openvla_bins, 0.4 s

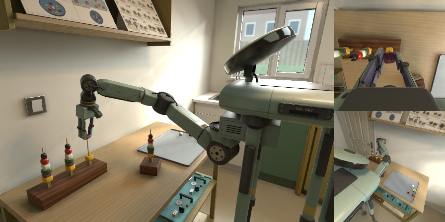R -381 106 941, -19 91 36, 51 -22 83, 29. Base. Camera 574, 1 -96 -27

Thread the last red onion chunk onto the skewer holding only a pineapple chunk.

129 169 139 145 121 154 56 128 128 128
